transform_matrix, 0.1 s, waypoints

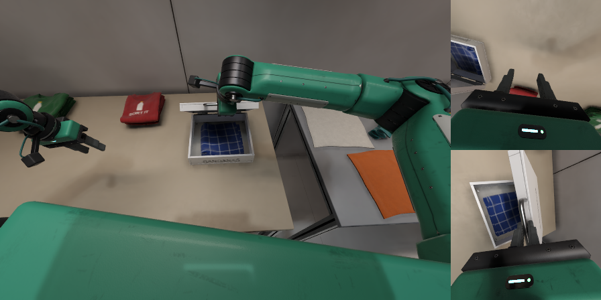R 583 92 1075, 50 27 -82, 82 16 55, 10. L 387 470 1023, 25 -16 -96, -16 97 -20, 51. Base. Head 8 55. Camera 128 12 1475, 56 8 -82, 14 -99 0
right matrix: -0.274 0.821 0.500 0.583 0.951 0.155 0.267 0.092 0.141 0.549 -0.824 1.075; gripper: 0.010
left matrix: -0.956 -0.158 0.246 0.387 -0.201 0.967 -0.159 0.470 -0.212 -0.201 -0.956 1.023; gripper: 0.051
base: 0.000 0.000 0.000
head: 0.139 0.960

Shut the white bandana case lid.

right matrix: -0.272 0.829 0.488 0.575 0.951 0.152 0.271 0.093 0.150 0.537 -0.830 1.073; gripper: 0.007
left matrix: -0.956 -0.158 0.246 0.386 -0.201 0.967 -0.159 0.470 -0.213 -0.202 -0.956 1.024
base: 0.000 -0.001 0.000
head: 0.134 0.949
